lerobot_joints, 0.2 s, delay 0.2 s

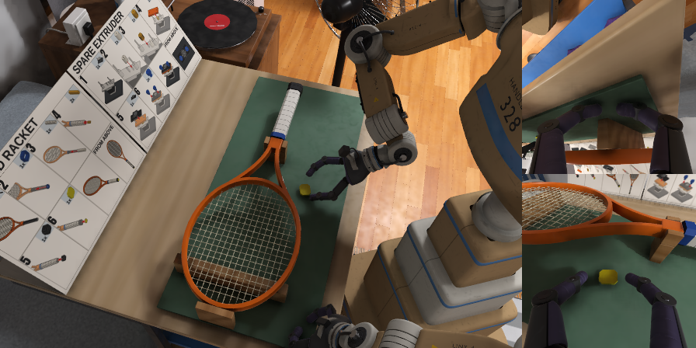R joints 55 27 -101 111 -51 -94 -113, 417 -197 45, 81 -15 -57, -18 -98 0, 56, tips 0 -40 146, 0 32 147. L joints 76 21 -116 60 -22 12 -12, 539 129 9, 29 -50 -82, 87 50 0, 18, tips 0 18 130, 0 -17 130. Torso joints 551. Base. Camera 696 386 975, -14 -56 -82, -97 23 0
{"right_j1.pos": 55.4, "right_j2.pos": 27.0, "right_j3.pos": -100.6, "right_j4.pos": 110.8, "right_j5.pos": -51.3, "right_j6.pos": -94.2, "right_j7.pos": -112.5, "right_grip.pos": 45, "right_thumb_x.pos": 0.0, "right_thumb_y.pos": -40.4, "right_thumb_z.pos": 146.4, "right_index_x.pos": 0.0, "right_index_y.pos": 32.3, "right_index_z.pos": 146.9, "left_j1.pos": 76.5, "left_j2.pos": 20.8, "left_j3.pos": -116.0, "left_j4.pos": 60.0, "left_j5.pos": -22.1, "left_j6.pos": 11.9, "left_j7.pos": -12.1, "left_grip.pos": 14, "left_thumb_x.pos": 0.0, "left_thumb_y.pos": 17.6, "left_thumb_z.pos": 130.0, "left_index_x.pos": 0.0, "left_index_y.pos": -16.9, "left_index_z.pos": 130.1, "t1.pos": 550.6, "forward.pos": 0.0, "left.pos": 0.0, "turn_left.pos": 0.0}

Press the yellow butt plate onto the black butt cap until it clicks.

{"right_j1.pos": 56.6, "right_j2.pos": 26.5, "right_j3.pos": -102.3, "right_j4.pos": 110.3, "right_j5.pos": -51.6, "right_j6.pos": -93.4, "right_j7.pos": -111.0, "right_grip.pos": 33, "right_thumb_x.pos": 0.0, "right_thumb_y.pos": -28.6, "right_thumb_z.pos": 145.4, "right_index_x.pos": 0.0, "right_index_y.pos": 24.7, "right_index_z.pos": 145.4, "left_j1.pos": 76.4, "left_j2.pos": 20.7, "left_j3.pos": -116.0, "left_j4.pos": 59.9, "left_j5.pos": -22.0, "left_j6.pos": 12.0, "left_j7.pos": -12.1, "left_grip.pos": 15, "left_thumb_x.pos": 0.0, "left_thumb_y.pos": 18.2, "left_thumb_z.pos": 129.9, "left_index_x.pos": 0.0, "left_index_y.pos": -16.9, "left_index_z.pos": 131.1, "t1.pos": 550.5, "forward.pos": -0.1, "left.pos": 0.0, "turn_left.pos": 0.0}
